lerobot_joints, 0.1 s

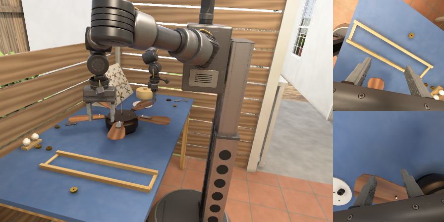R joints 86 50 -122 137 -66 -27 -15, 313 -318 916, 0 0 -100, -11 99 0, 52. L joints 114 53 -119 125 -74 6 -101, 425 350 1066, 0 0 -100, 99 15 0, 70. Torso joints 840. Base. Camera 129 1105 1436, 6 -92 -39, -99 -9 6
{"right_j1.pos": 86.1, "right_j2.pos": 50.4, "right_j3.pos": -122.5, "right_j4.pos": 136.5, "right_j5.pos": -65.6, "right_j6.pos": -26.6, "right_j7.pos": -15.3, "right_grip.pos": 47, "left_j1.pos": 113.6, "left_j2.pos": 52.5, "left_j3.pos": -119.3, "left_j4.pos": 125.5, "left_j5.pos": -73.6, "left_j6.pos": 5.8, "left_j7.pos": -101.1, "left_grip.pos": 64, "t1.pos": 839.8, "forward.pos": 0.0, "left.pos": 0.0, "turn_left.pos": 0.0}

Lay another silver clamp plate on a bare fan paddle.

{"right_j1.pos": 87.7, "right_j2.pos": 65.4, "right_j3.pos": -123.4, "right_j4.pos": 133.2, "right_j5.pos": -63.2, "right_j6.pos": -24.0, "right_j7.pos": -39.6, "right_grip.pos": 47, "left_j1.pos": 113.6, "left_j2.pos": 52.6, "left_j3.pos": -119.3, "left_j4.pos": 125.5, "left_j5.pos": -73.7, "left_j6.pos": 5.7, "left_j7.pos": -101.0, "left_grip.pos": 64, "t1.pos": 839.7, "forward.pos": 0.0, "left.pos": 0.0, "turn_left.pos": 0.0}
